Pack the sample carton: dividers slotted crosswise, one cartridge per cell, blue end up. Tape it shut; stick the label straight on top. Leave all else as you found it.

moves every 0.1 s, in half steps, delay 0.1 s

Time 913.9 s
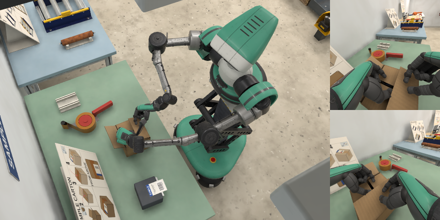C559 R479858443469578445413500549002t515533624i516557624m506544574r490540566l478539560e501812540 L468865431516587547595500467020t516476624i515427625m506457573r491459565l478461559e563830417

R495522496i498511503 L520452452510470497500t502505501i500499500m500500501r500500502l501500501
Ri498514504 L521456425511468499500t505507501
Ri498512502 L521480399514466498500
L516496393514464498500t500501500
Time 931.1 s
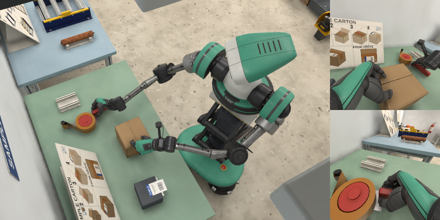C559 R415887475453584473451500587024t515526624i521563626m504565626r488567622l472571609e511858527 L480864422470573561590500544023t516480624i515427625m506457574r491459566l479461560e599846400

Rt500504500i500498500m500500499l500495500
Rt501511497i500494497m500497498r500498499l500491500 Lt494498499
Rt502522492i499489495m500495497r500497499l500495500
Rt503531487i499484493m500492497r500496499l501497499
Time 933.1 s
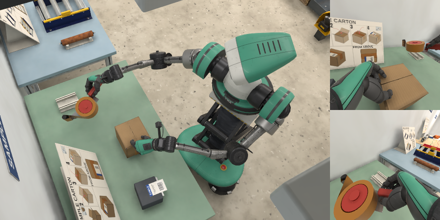C559 R415845482472588462419500559016t515529624i522559625m504561625r487563621l473562609e504843539 L480864422471573561590500543023t515480625i515427625m506457574r491459566l479461560e599846400

R501436526502460504500 Li499500500
R501440526499460508500
R503444526499460508500
R505448527501460510500
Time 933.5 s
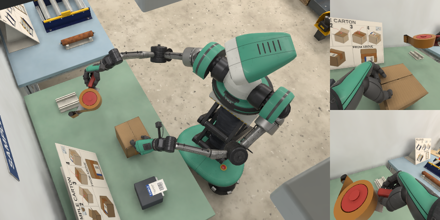C559 R416831488481588457405495530016t515529624i522559625m504561625r487563621l473562609e505838547 L480864422471573561590500543023t515480625i515426625m506457574r491459566l479461560e599846400

R505452527501460512500 Li499500501
R505458527499462514500
R505464529497462514500 Lt496497499
R507472529496464516500
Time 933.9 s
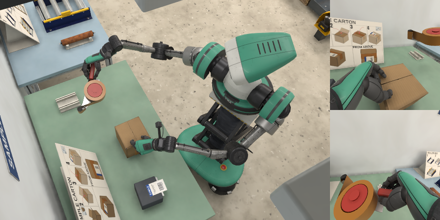C559 R418823493485588454401487506016t515529624i522559625m504561625r487563621l473562609e506837550 L480864422471573561590500543023t515480625i515427626m506457574r491459566l479461560e599846400

R509478527496464518500
R509484525496464520500
R511488525496466522500
R513494526496466524500
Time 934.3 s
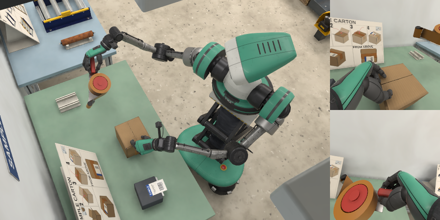C559 R420818499486585448406472479016t515529624i522559625m504561625r487563621l473562609e508842550 L480864422471573561590500543023t515480624i515427626m506457574r491459566l479461560e599846400

R513500526496468524500
R514504524493468525500
R516510522493470525500t505531487m500494498r501497499l499500500 Lt496498499
R518516518495472528500 Li500500499
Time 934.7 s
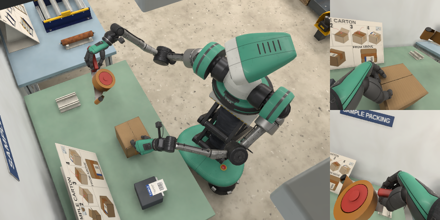C559 R423818503484581444418457462017t515529624i522559625m504561625r488563621l473562609e510847549 L480864422471573561590500543023t515480624i515427626m506457574r491459566l479461560e599846400

R518520516497472530500
R519524514495474530500 Lt496497500
R521526512495474530500
R521530506495476532500m500495499l501499500
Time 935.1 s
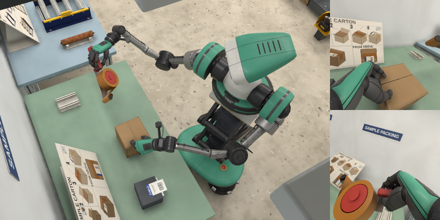C559 R426822507478575438438440450017t515528624i523559625m504561625r488563621l472563609e514854546 L480864422471573561590500543024t515480624i515427625m506457574r491459566l479461560e599846400

R520534502496476534500
R520538498496478534500 Li500500501
R519538496496480534500
R519540490496480534500
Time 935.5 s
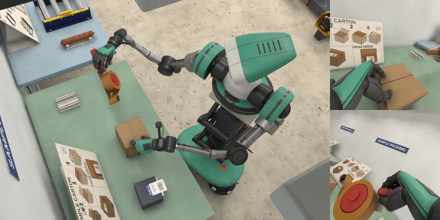C559 R430828508471568432463427443017t516529624i523559625m504561625r488563621l473562609e518861542 L480864422471573561590500543023t515480624i515427625m506457574r491459566l479461560e599846400

R520542486496480534500
R518544480498480534500 Li499500500
R517544476498482536500
R517544472498482536500
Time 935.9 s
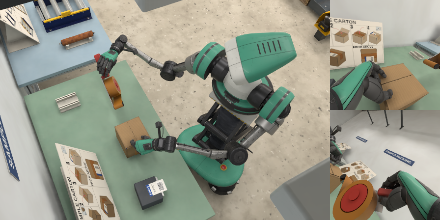C559 R434838504463557427493420441017t516529624i523559625m504561625r488563621l473562609e522867536 L480864422470573561590500543023t516480624i515427626m506457574r491459566l479461560e599846400

R517546470498482536500i497483493l501499500
R517546468500484536500
R517546468500484538500 Lt495497500
R515536473501488530500
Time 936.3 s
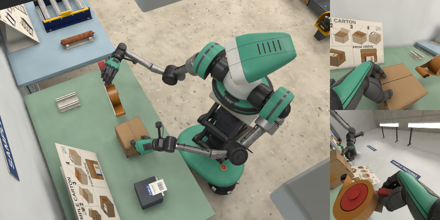C559 R437846499459548423518421441016t516529624i520560626m504561625r488562621l473562609e524870532 L480864422471573561590500543023t516480624i515427626m506457574r491459566l479461560e599846400

R507518487
hold
Rt503529488
hold
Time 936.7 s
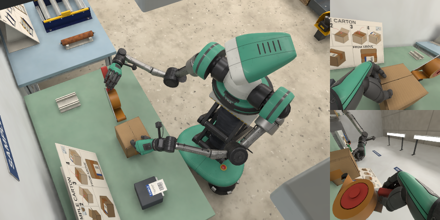C559 R439850495456543421531425442016t516529624i520560626m504561625r488562621l473562609e526871530 L480864422471573561590500543023t515480625i515427626m506457574r491459566l479461560e599846400

R500502496498498498500
R510512479496494498500
R520522462494492497500 Lt496498499i500500499
R522518460490494495500
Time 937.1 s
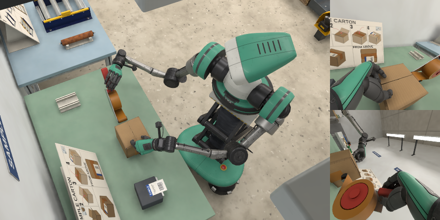C559 R442853491460542419532423445016t516529624i520560626m504561625r488562621l473562609e527872528 L480864422471573561590500543023t515480625i515427625m506457574r491459566l479461560e599846400

R517504470488496495500
R510490481487498493500
R505484488487500493500
R503482492t504531488i500486494
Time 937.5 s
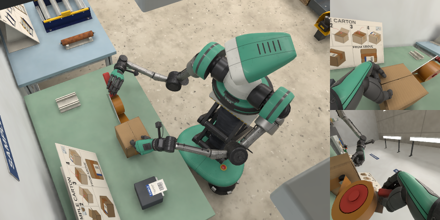C559 R444852487462538415530419450017t514527624i520558625m504560625r488562621l473563610e529874525 L480864422471573561590500543023t515480624i515427625m506457574r491459566l479461560e599846400

R503482494494500497500 Li499500501
R503480494496498498500i500489496m500498499
R500478496
R501470494t508533488i500490496l500498499 Lt496497499
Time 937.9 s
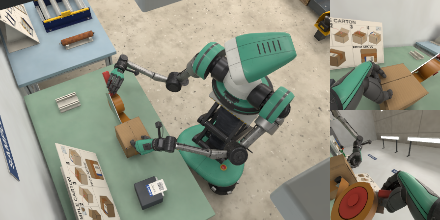C559 R444848487462536415530418452017t512526624i520556625m504560625r488563621l473564610e529874524 L480864422471573561590500543023t515480624i515427626m506457574r491459566l479461560e599846400

R503462494498500498500
R505456490502500500500
R505452488504500502500t509533488l500498500
R506450483508498505500 Lt496497500i500499500
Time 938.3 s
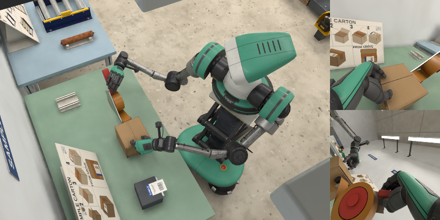C559 R445841486462539416531420449017t512526624i521556625m504560625r488563621l473565609e527873525 L480864422470573561590500543023t515480624i515427626m506457574r491459566l479461560e599846400

R510452479511498507500
R513454473517500510500 Lt495496500
R515456471519500510500t509534487
R515460467523500510500t510534487
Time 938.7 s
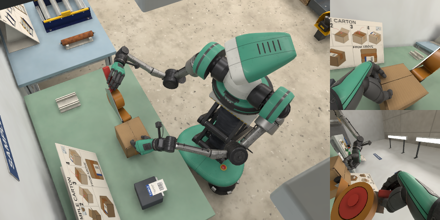C559 R447833482459545421536428440017t513526624i521556625m504560625r488563621l472565610e524871527 L480864422471573561590500543023t515480624i515427625m506457574r491459566l479461560e599846400

R518466464525500513500i499487495l499498499
R518468464527500515500t503528489i499481492m500494498r500497499l500498499
R520468464527500515500t501526489i499479491
R520470462529500515500 Lt495497500
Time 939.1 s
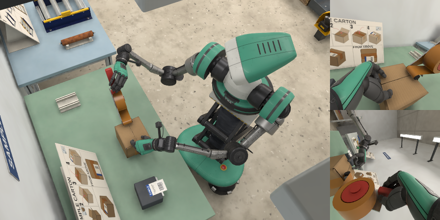C559 R451826474454556432542446427016t519531623i520562626m504562626r488561620l472562608e519866531 L480864422471573561590500543023t516479625i515427625m506457574r491459566l479461560e599846400

R520470462529500515500
R520472462529500515500t500527489i501480492
R520476460529498515500
R522482458527498515500t498527489 Lt495498499
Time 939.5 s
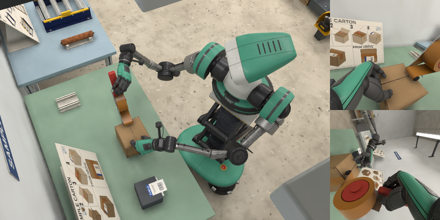C559 R455820467447564444547468418016t520531623i522562626m504561626r488561620l473561608e513860534 L480864422471573561590500543023t516479625i515427625m506457574r491459566l479461560e599846400

R523486456527500515500
R523488456527500515500 L498514500
R520490458527500513500
R513496473517500508500 Lt495498499
